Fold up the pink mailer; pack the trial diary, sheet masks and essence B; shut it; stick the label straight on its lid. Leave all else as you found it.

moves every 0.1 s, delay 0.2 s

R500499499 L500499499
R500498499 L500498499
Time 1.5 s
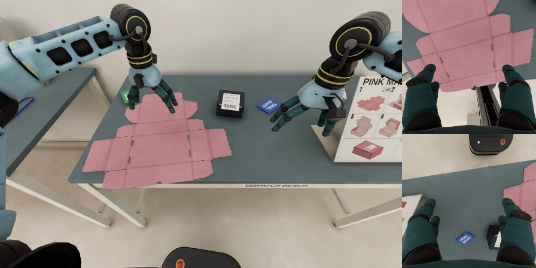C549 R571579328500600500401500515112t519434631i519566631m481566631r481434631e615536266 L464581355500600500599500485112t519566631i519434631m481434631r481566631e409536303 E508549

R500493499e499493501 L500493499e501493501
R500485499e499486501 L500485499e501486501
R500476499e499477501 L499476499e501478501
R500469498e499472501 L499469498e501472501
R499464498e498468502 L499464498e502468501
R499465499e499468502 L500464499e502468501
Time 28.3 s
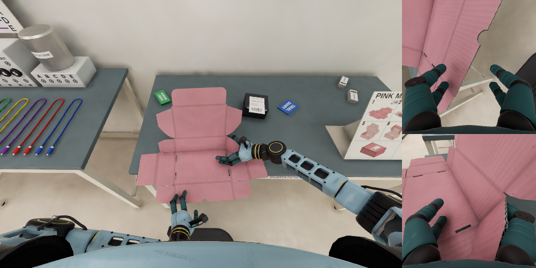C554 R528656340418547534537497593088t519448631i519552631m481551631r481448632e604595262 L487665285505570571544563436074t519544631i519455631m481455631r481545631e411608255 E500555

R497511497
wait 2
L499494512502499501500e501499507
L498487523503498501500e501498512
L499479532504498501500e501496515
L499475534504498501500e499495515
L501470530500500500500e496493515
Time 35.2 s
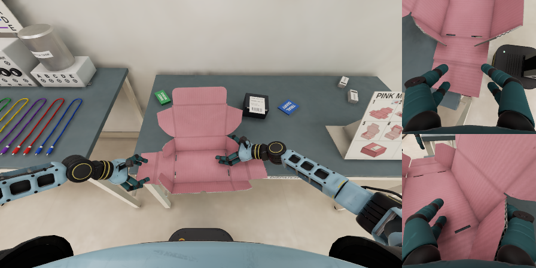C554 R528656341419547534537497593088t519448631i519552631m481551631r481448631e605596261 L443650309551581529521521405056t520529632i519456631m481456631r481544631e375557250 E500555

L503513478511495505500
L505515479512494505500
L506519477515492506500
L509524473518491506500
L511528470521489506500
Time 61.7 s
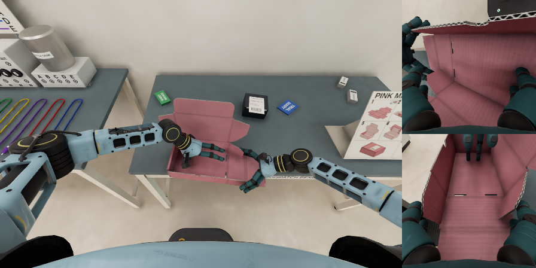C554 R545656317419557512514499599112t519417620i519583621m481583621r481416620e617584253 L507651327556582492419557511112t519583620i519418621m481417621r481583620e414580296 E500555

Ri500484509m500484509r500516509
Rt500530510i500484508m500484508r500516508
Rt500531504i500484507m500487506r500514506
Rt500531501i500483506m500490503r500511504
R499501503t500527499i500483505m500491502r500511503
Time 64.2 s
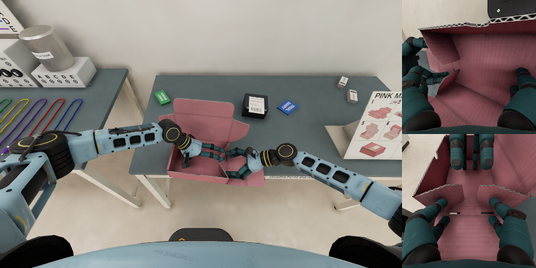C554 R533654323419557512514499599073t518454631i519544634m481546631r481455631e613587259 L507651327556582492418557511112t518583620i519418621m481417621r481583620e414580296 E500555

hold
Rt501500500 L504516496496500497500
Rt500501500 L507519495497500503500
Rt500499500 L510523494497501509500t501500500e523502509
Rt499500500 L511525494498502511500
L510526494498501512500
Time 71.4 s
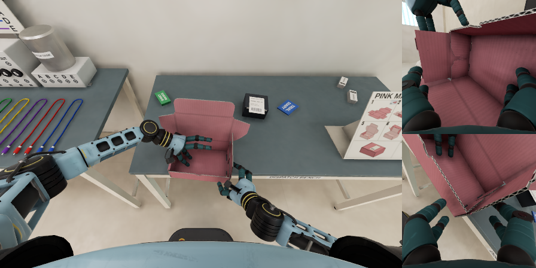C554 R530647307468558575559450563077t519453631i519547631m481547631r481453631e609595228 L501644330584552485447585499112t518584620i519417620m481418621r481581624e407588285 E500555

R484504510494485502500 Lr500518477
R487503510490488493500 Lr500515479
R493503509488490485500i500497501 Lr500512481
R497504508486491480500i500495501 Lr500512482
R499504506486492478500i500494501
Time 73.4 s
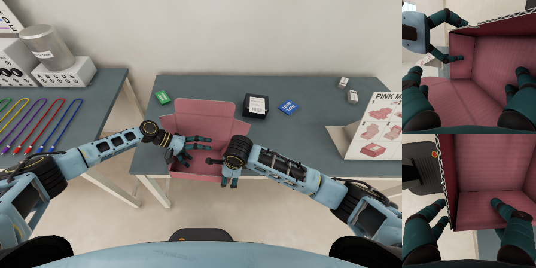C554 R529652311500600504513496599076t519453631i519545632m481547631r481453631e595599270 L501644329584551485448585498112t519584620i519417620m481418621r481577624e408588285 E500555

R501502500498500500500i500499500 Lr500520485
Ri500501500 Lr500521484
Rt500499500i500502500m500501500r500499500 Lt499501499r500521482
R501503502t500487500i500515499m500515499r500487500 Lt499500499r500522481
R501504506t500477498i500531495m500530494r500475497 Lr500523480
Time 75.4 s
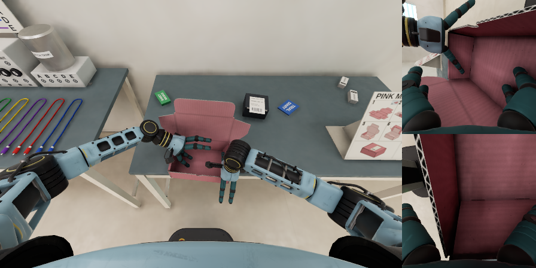C554 R529661310501600503513497599112t519405613i519600607m481600607r481408615e593601268 L500645329584552483447585496112t518580622i519417620m481418621r481573624e408588285 E500555

R512497497494501472500i500502497m500502497 Lr500511496
R511496500495503473500i500501498m500502497 Lt500505497r500513494
R509496501495504476500i500500499m500504495 Lr500514492
R506498502495505482500i500499500m500506492 Lt501505497r500516491
R504500503i500498501m500506492 Lr500517490
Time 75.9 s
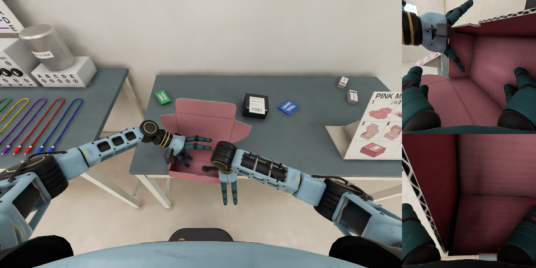C554 R533659309528596500509497600112t519405613i519600607m481594614r481408615e585602274 L501644329584551484448585497112t518582621i519417620m481418621r481575625e408589285 E500555

R503504502497504497500i500497502m500507491 Lr500518489
R503508502498503506500i500496503m500510488e508498497 Lr500519487
R503512501499503512500i500496502m500512485 Lr500519486
R504514501498503515500m500512484 Lr500520484
R504515501498503515500i500497501m500508487 Lr500522483
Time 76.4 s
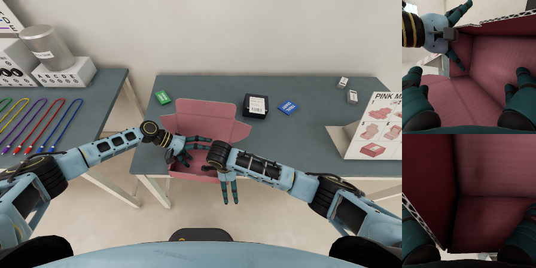C554 R533660309527596501510497599112t519405613i519596611m481593614r481408615e586602274 L501644329585551484448586497112t519584620i519417620m481418621r481576625e408589285 E500555

R505515501497503513500m500506489 Lr500523482
R505516501498503510500i500502497m500504491 Lr500524481
R506517501498503507500i500504495m500501496 Lr500525479
R506517501i500505494m500497503 Lt500501499r500526477
R506517501497503502500t500501500i500506494m500495505 Lr500526475
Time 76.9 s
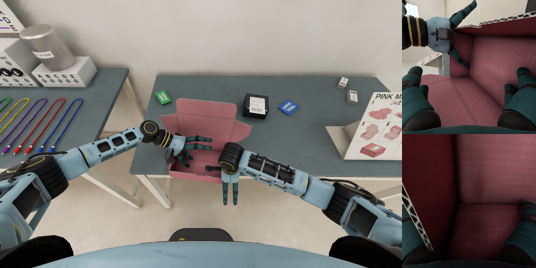C554 R533664309511599502510497599112t519405613i519590616m481600607r481408615e592601270 L501644329585550484449586498112t519585619i519417620m481418621r481577627e409589285 E500555

R506516501i500507493 Lt499499501r500527473
Ri500508492 Lt499499501r500527472
Ri500508492 Lr500527471
Rt500496496i500508491 Lr500525473
Rt500495495i500509491 Lt500499500r500523474
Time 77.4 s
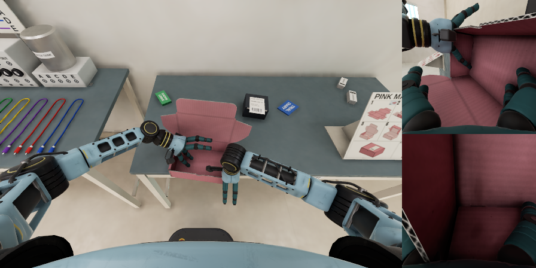C554 R532665310509600502510497599112t519410616i519592615m481593614r481408615e593602270 L502644330585550485449586499112t518584620i519417620m481418621r481578626e409589286 E500555

Rt500494495i500508492 Lr500521476
Rt500494494i500506493 Lr500519477
R505510500498503500500t500494494i500504495 Lr500517479
R501503497498505502500i500502496 Lr500516479
R498496497i500501497
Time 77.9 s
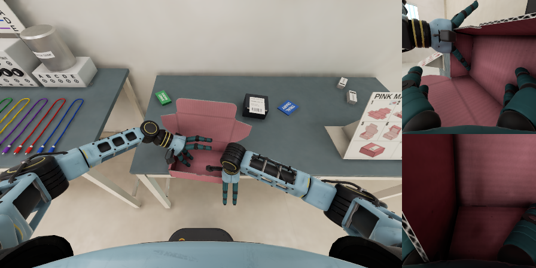C554 R533665310509600501511498599112t519407614i519598610m481593614r481408615e593602270 L502644330585550485449586499112t518583621i519417620m481418621r481578626e409589286 E500555

R495491497499505503500t500495495i500501497
R496489498499503498500t500495495i500501497 Lr500520482
R499489498498502490500 Lt500508496r500525480
R502491498497501482500t500497497i500498501 Lt500510494r500529478
R505492498496501477500t500501501i500502498 Lt500510494r500529476
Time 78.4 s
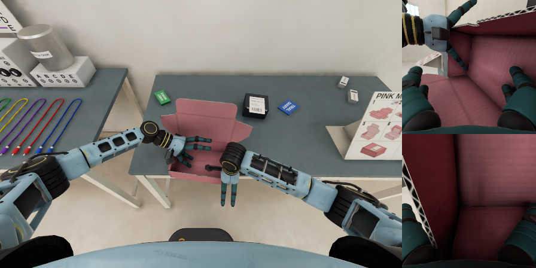C554 R531661307511599499515499599112t519404611i519591616m481593614r481408615e590602269 L501645329585550483449586496112t519579623i519417620m481418621r481573626e408589284 E500555

R505493500497501475500t500502502i500505496 Lt500507496r500529472
R505494500497500476500i500506495 Lt500505497r500527472
R502495501499500480500m500502498 Lr500524474
R501498502i500505496 Lr500522476
R500500503i500504496 Lr500520477
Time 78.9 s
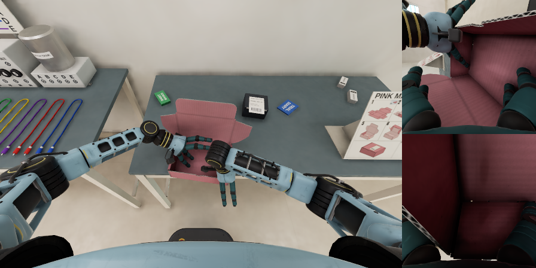C554 R533660307535594494514501599112t519405612i519593614m481593614r481408615e581603275 L501644329585550484449586498112t519585620i519417620m481418621r481576627e408589285 E500555

Lt500502498r500518478
Ri500504495m500503497 Lr500518478
hold
R498500503 Lt500502498
R498500503500503493500i500505495 Lr500517484
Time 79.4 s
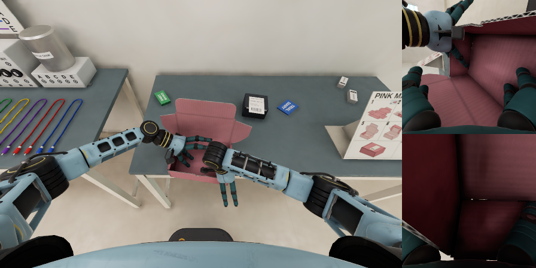C554 R533660307536593495512500599112t519405612i519594614m481594613r481408615e581603276 L501644329585551483448586497112t518582621i519417620m481418621r481576623e408589285 E500555

Lt501506496r500515493
Ri500505494 Lt501508496r500515495
Ri500505494 Lt501508495r500512496
Ri500505494 Lt501508496r500511496
R498503502501503498500 Lt501507495r500512494
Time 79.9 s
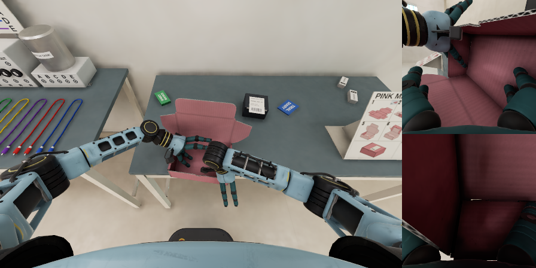C554 R533660307536593495513501599112t519405612i519594614m481594613r481408615e581603276 L501645329584551483448585497112t518581621i519417620m481418621r481575624e408589285 E500555

R498506502502504505500i500505493 Lt501508495r500513493
R499508502503504511500i500505493e516499492 Lr500515492
R499509501503503514500i500506493 Lt501508494r500516490
R501512501502502515500i500506492 Lr500517489
R502513501502502514500i500506492 Lt501508494r500518487
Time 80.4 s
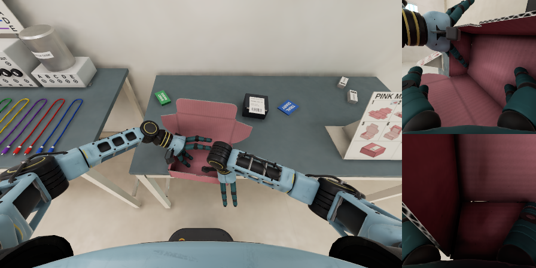C554 R533662307524597497515499599112t519405612i519594614m481594613r481408615e586602273 L501644329585550484449586497112t518582621i519417620m481418621r481575626e408589285 E500555

R502512501501501512500i500505492 Lr500520486
R502512501501501510500i500506491m500501499 Lr500521485
R502512501i500506491m500501500 Lt501507494r500522483
R503512501500501504500i500504492 Lr500523482
R504513501i500503493 Lr500523481
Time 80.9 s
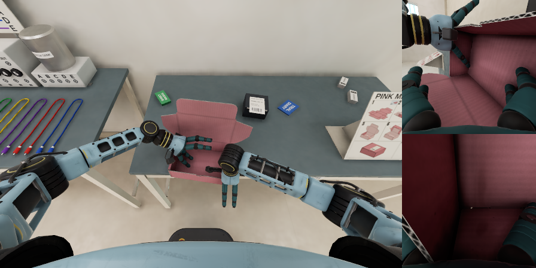C554 R532665307511599500515499599112t519405612i519596611m481595612r481408615e592602269 L501644329585550484449586497112t519584620i519417620m481418621r481577625e408589285 E500555

Ri500503493m500499501 Lr500525480
Ri500500499 Lr500526477
Ri500498502 Lr500528474
Ri500496504 Lt500506495r500528472
Lr500529470
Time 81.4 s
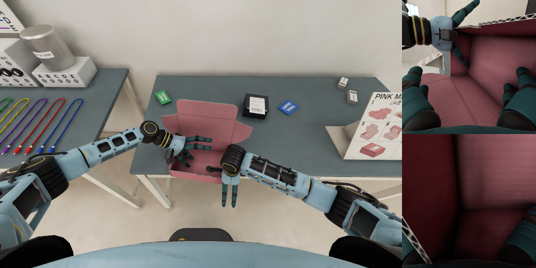C554 R533665308509600500516498599112t519405612i519596611m481594613r481408615e593602269 L502644330585550484449586498112t519584620i519417620m481418621r481576627e409589285 E500555

Lt499505496r500529470
R503509501499501502500i500499501 L503498499r500527471
R501504501499501504500 L503477499t499501499r500525473
R498500502499501507500i500499501 L502456500t500499501r500522475
R496496502500501508500 L499438502r500513481e479474504
R496495513500501508500 L488438502499499504500r500494502e475467503
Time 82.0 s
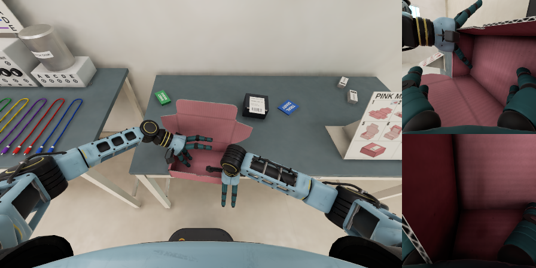C555 R532664307507600501516498599112t519405612i519595612m481594613r481408615e593602267 L502639328586549483450587497112t519584620i519417620m481418621r481596611e406588284 E500555

R499495527 L470451502500498511500t500499500r500489508e471462499
R501496542 L452470502502497518500r500486511e469462493
R503498551500501501500 L439488504502496522500e470465489
R503499555 L433499504502496524500r500498501e473468487
R504499556500501500500 L430505505502496525500
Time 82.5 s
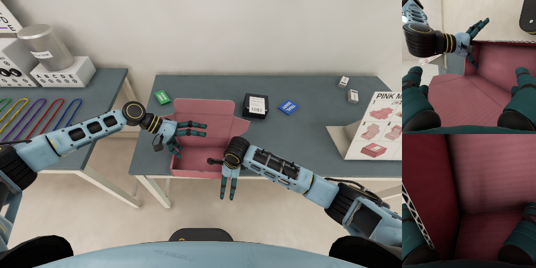C555 R531663317500600500517500599112t519405612i519594613m481594613r481408615e591600270 L490622330578561486438579496112t519582621i519417620m481418621r481585620e395574282 E500555

R504499556500501500500 L430507505502496526500
R505499556 L430508505503496527500
R505499556501501500500 L430508505503495527500
R505499556 L429508505503495527500
R505499556501501500500 L429508505502495527500
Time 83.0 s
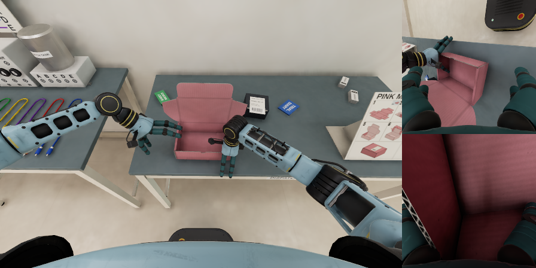C555 R533663341500600499518501598112t519405612i519594613m481594613r481408615e582597281 L460625332552585494415552494112t519582621i519417620m481418621r481583620e387565276 E500555

R505499556501501500500 L429508505502495528500
R504486544502501502500 L429508505502495528500e493487492
R502465524502501505500 L430508505503495528500
R501445506503500508500 L430508505503495527500
R501434494503500509500e535492497 L431508504503495528500
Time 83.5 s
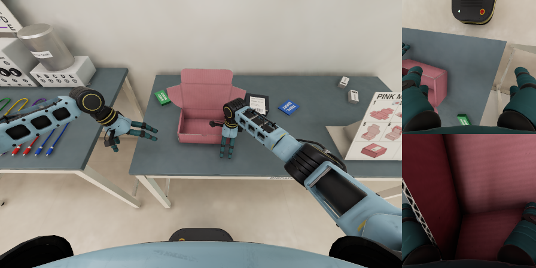C555 R535658358497600500520500598112t519405612i519594613m481594613r481408615e571590290 L433629335520598500403520489112t519582621i519417620m481418621r481583620e383560271 E500555

R513437489502496508500 L443506503502496523500
R529448488501490506500 L463504502
R548464489501484503500 L481502501501499508500
R561478489501480500500
R569488489500478498500
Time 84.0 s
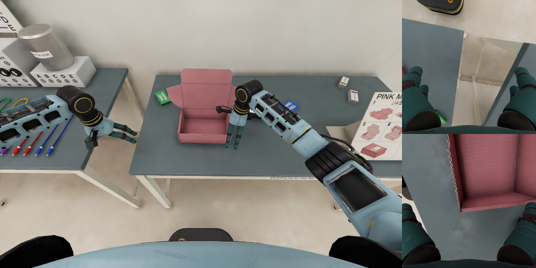C555 R540638356489599503512499599112t519405612i519594613m481594613r481408615e586587288 L415631337499600503401499485112t519582621i519417620m481418621r481583620e382558269 E500555

R572493489500477496500
R573495490500476496500
R573496490500476495500
R573496491500476495500
R573496491501477496500
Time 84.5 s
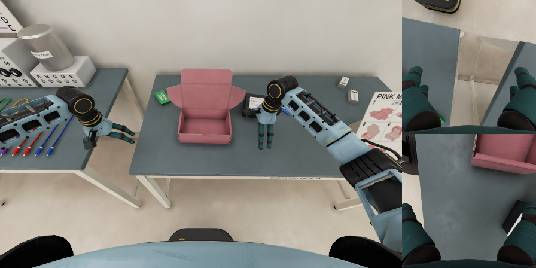C555 R570635351493600501479498598112t519405612i519594613m481594613r481408615e601583280 L414631337497600503401498486112t519582621i519417620m481418621r481583620e381558269 E500555

R573495491501477496500
R573495490501477496500
R572495490501476495500
R572495490501476495500
R559496492501481496500
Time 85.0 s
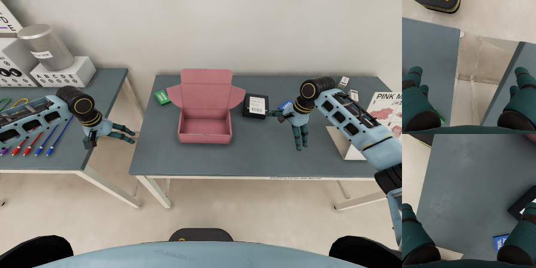C555 R595633348497600500452498588112t519405612i519594613m481594613r481408615e612577273 L414631337497600503401498486112t519582621i519417620m481418621r481583620e381558269 E500555

R538497494
R518499496500494498500
hold
R501500499
hold
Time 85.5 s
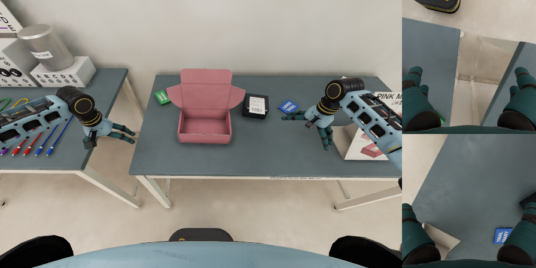C555 R610633346500600501438499578112t519405612i519594613m481594613r481408615e615574269 L414631337497600503401497486112t519582621i519417620m481418621r481583620e381558269 E500555

hold
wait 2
R499498498 L500499498
R498498497 L500499497
hold
hold
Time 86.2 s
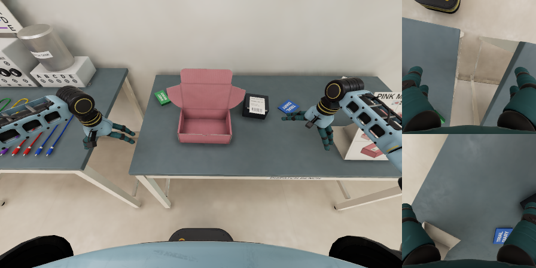C555 R610632346501600501438500578112t519405612i519594613m481594613r481408615e615574269 L414631337497600503401497486112t519582621i519417620m481418621r481583620e381558269 E500555

hold
hold
B501500500
B506499500
B515497500
B526494500
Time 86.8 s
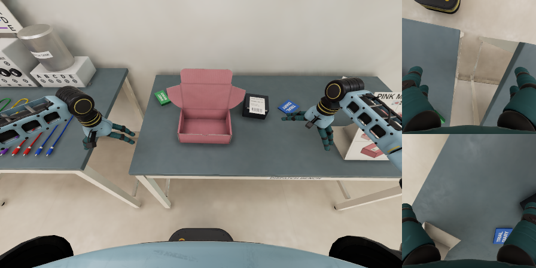C555 R610632346501600501438500578112t519405612i519594613m481594613r481408615e616574270 L414631337497600503401497486112t519582621i519417620m481418621r481583620e381558270 E500555

B535492500
B543491500
B549490499
B554489499
B556488499
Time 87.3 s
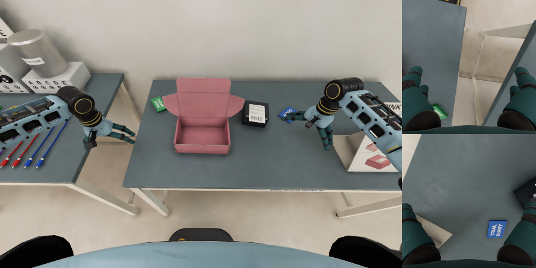C555 R609632346501600501438500578112t519405612i519594613m481594613r481408615e615574270 L414631337497600503401497486112t519582621i519417620m481418621r481583620e381558270 E500555

B556488500
B555488499
B552489499
L500499498 B547490499
B540492500
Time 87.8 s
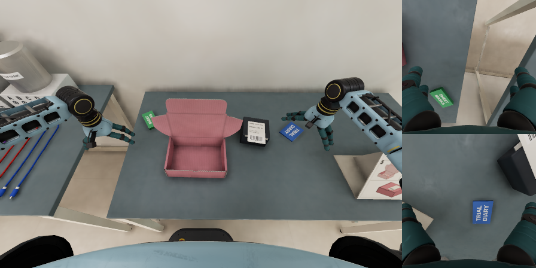C555 R609633346501600501438500578112t519405612i519594613m481594613r481408615e615574266 L414631336497600503401497486112t519582621i519417620m481418621r481583620e380558266 E500555

B532493500
B523495500
B513497500
hold
hold
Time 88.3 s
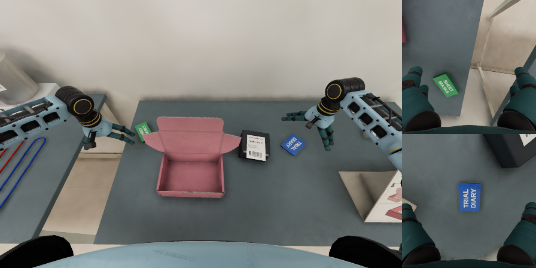C555 R609633345501600501438500578112t519405612i519594613m481594613r481408615e616573267 L414631336497600503401497485112t519582621i519417620m481418621r481583620e380558267 E500555

hold
hold
hold
R505519505t500506505i500495504m500495504r500505504 L512501520501493500500t500494504i500505504m500505504r500495504
R509537507499500501500t500514509i500487508m500487508r500513508 L522501539503486500500t500487508i500513508m500513508r500488508
